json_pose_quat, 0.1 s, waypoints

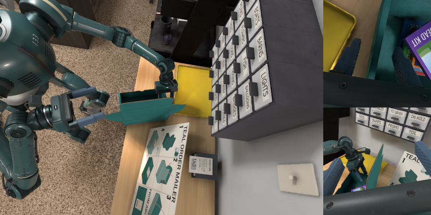R 440 -86 404, 74 67 -7, 65 -67 36, 110. L 637 142 69, 24 -43 -87, -87 -50 0, 50. Base. Camera 650 -228 917, -2 36 -93, 94 33 10
{"right": {"position": [0.440, -0.086, 0.404], "rotation": [0.127, -0.622, -0.385, -0.670], "gripper": 0.110}, "left": {"position": [0.637, 0.142, 0.069], "rotation": [0.130, 0.836, -0.485, 0.219], "gripper": 0.050}, "base": [0.000, 0.000, 0.000]}

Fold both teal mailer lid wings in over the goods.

{"right": {"position": [0.440, -0.087, 0.404]}, "left": {"position": [0.638, 0.143, 0.069], "rotation": [0.129, 0.837, -0.485, 0.220], "gripper": 0.010}}
